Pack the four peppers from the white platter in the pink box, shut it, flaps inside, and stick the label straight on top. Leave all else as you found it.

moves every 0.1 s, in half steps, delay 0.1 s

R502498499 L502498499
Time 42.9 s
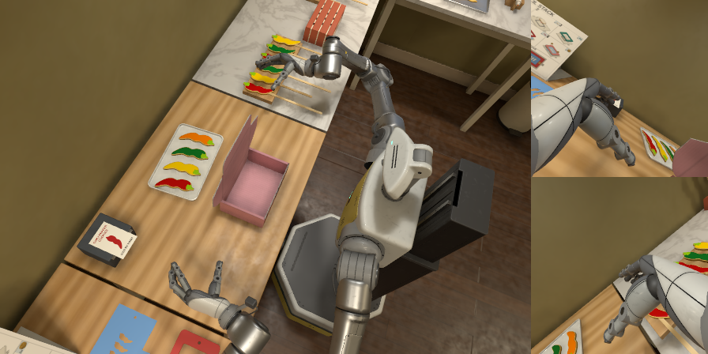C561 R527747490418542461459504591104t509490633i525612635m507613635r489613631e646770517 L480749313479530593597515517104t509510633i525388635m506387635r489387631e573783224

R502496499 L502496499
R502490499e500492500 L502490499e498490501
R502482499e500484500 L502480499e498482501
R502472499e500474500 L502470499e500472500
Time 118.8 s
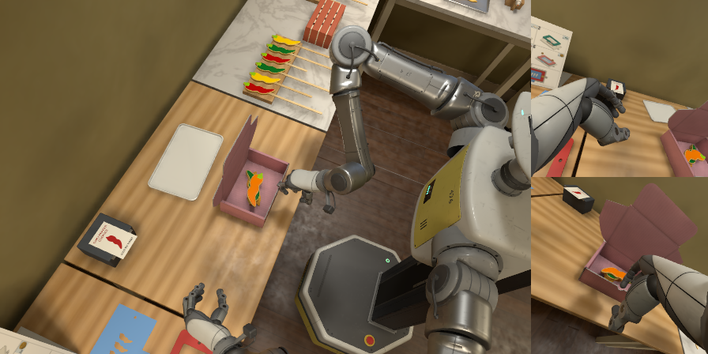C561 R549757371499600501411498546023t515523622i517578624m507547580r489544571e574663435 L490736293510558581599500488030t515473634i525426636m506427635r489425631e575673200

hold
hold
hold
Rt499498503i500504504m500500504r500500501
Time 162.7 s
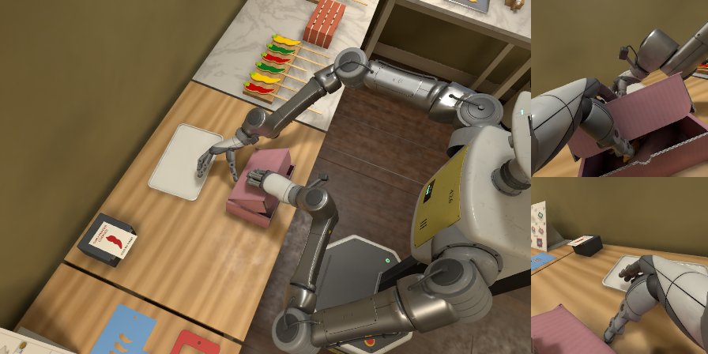C561 R488774396491574434401500514104t509490633i525612635m507612636r489613631e592701459 L528760384480590539587534465088t510500635i525398637m507394635r488397632e546742270

Lt499496500i500501500
Lt499495500i500502499m500502500r500501500
L494504502499504496500t499492501i500504500m500502500e489486497
L487506505496508491500t499492501m500502500
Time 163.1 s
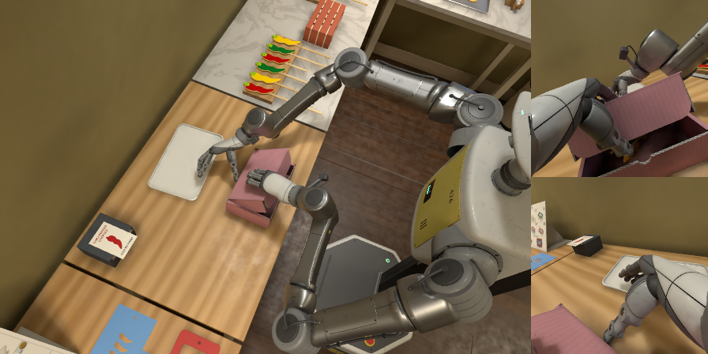C561 R488774396491574434401500514104t509490633i525612635m507612636r489613631e592701459 L528760384480590539587534465083t511498635i525400636m507396635r488397631e546741270

L485504504494506485500t500491500i500504500m500504500r500502500
L492496500493502481500t499493500i500505500
L499490498493500481500t499494499r500503500
Rt500499500 L501490498491500482500t499494499i499506500m500505500r500504500
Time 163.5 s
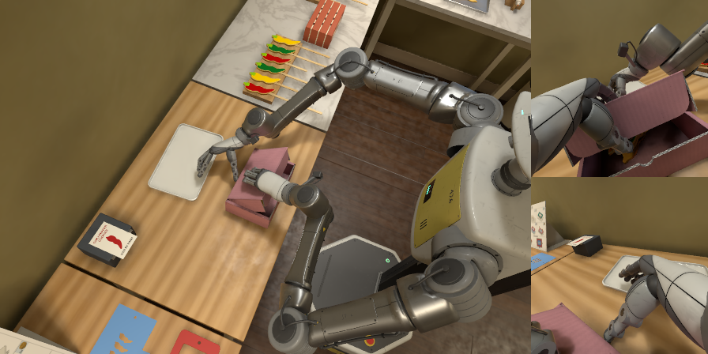C561 R488774396491574434401500514104t509490633i525612635m507612636r489613631e592701459 L526760385491593536589524461078t511494635i525401636m507398635r489397631e542736270

L503490497492502484500t499493499i499507500
L507486496492502486500t499493500m499506500
Rt500501500 L511486495496500491500t499491500i499509500m499507500r500504501
L509488496499498498500t499490500m499507500r500504501
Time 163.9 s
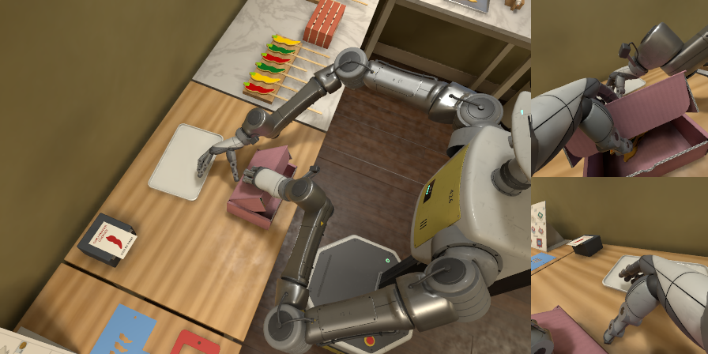C561 R488774396491574434401500514104t509489633i525612635m507612636r489613631e592701459 L527757384500595532590514460074t511493634i525404636m507400635r489399631e539733272

L507492496t499490500i499508500m500506500r500504500
Lt499490499i500508500m500506500r500501500
Lt498491499i500508500m500506500r500501500
Lt498492499i500509500m500507500r500502500
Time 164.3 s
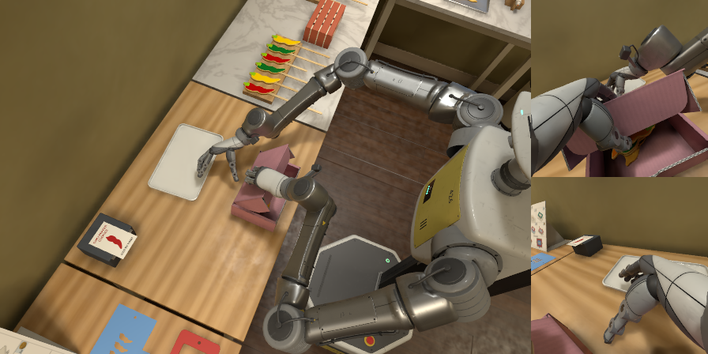C561 R488774396491574434401500514104t509490633i525612635m507612636r489613631e592701459 L528756384499595532591514461063t512487634i525408636m506405635r489403631e540733271

L502498499t498496500i500506500r500501500
Lt497499500i500504500m500504500
Lt497499500r500501500
L504500499500502500500t497500500i500501500m500502500r500501500
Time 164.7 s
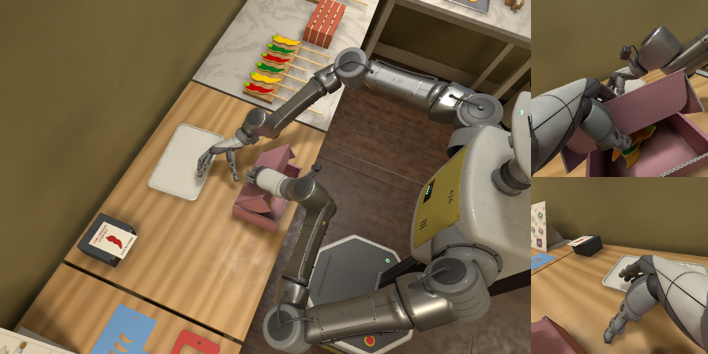C561 R488774396491574434401500514104t509490633i525612635m507612636r489613631e592701459 L528756384499595532591515461061t512487634i525411636m506408635r489404632e540733272

L506504498502502506500t498501500m500501500
L509510496505500513500t498501500e510512491
L513514495509500518500t499500500i500501500
L515516494509500520500t499499500
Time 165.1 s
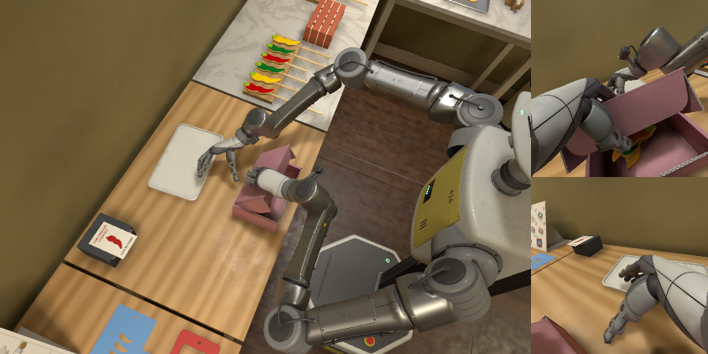C561 R488774396491574434401500514104t509490633i525612635m507612636r489613631e592701459 L528757384493594535590521461065t512490634i525410636m507408635r489405632e542736270

L513518495510500522500t499499500i500501500
L513518495509500520500t499499500i500501500m500501500
L511516495508500516500i500501500
L510510497506500515500t500501500i500499500m500499500r500499500
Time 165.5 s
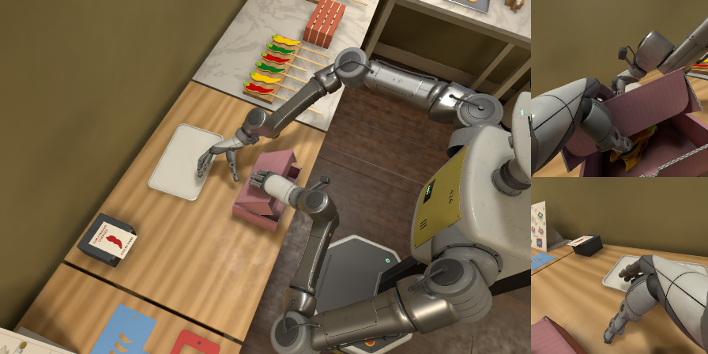C561 R488774396491574434401500514104t509490633i525612635m507612636r489613631e592701459 L530760383480589541585536463067t512491634i525409636m507407636r489405632e547742267

L512500497506500517500i500499500m500499500r500498500
L517488495508500516500e511510495
L523482492508500514500e511508493
L529478491505500513500t500502500i500497500m500497500r500497500e511508495
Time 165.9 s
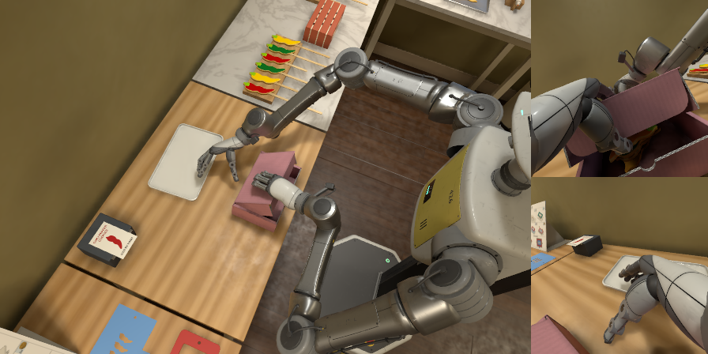C561 R488774396491574434401500514104t509490633i525612635m507612636r489613631e592701459 L532759382470584545581547465070t511493634i525407636m507405636r489403632e550745265

L532478488505500511500t499507500i500491500m500492500r500493500e511508495
L534476487505500511500t499508500i499490500m500492500r500495500e509508496
L533476485504500509500t499507499i499494499m500496499r500498500e509508496
L535472485504500507500t500502500i500499500e508508498
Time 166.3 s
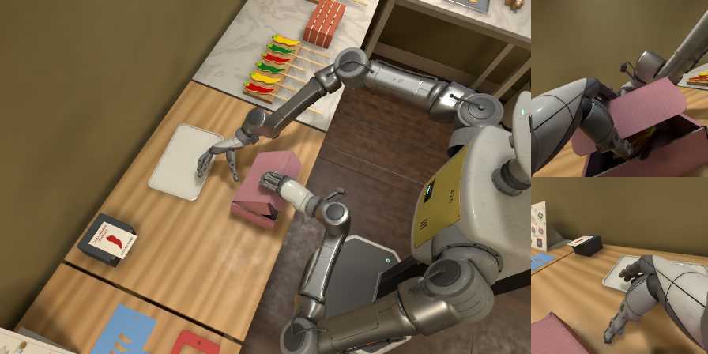C561 R488774396491574434401500514104t509490633i525612635m507612636r489613631e592701459 L538755380463580548576555467087t510501634i525398636m507398636r489397632e553747264

L539470484503500505500t500498500i500501500m500501500e506508500
L539468484501500504500i500502500m500503500r500502500
L537466484t501496500i500504500m500504501r500504500
L531462486498500499500t501496500m500505500r500504500
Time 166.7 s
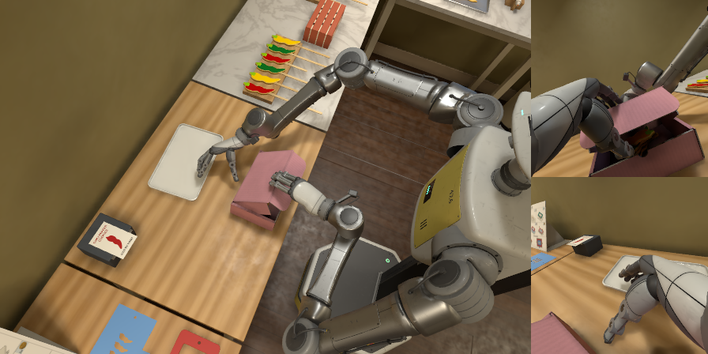C561 R488774396491574434401500514104t509490633i525612635m507612636r489613631e592701459 L546749376460578549575558468084t510500634i525400636m507400635r489399632e554749265

L522458490i500504500m500505500r500504500
L507458496t501495500i500506500m500505500r500504500e484488517
L494464502t501493500i500504500m500505500r500504500e479482514
L488474503t501496500i500504500m500505500r500505500e482484509
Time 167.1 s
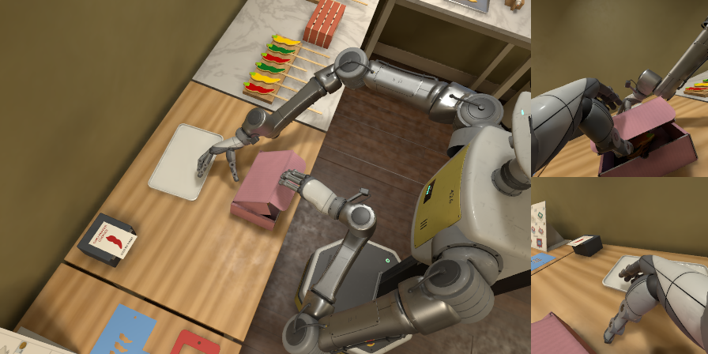C561 R488774396491574434401500514104t509490633i525612635m507612636r489613631e592701459 L549741375461578548575557467073t511495634i525406636m507406635r489404632e552747269

L494486502t501496500i500504500r500505500e490492503
Lt500499500i500500499m500501500e496496499
Lt500495500i500502500m500501500
Lt500499500
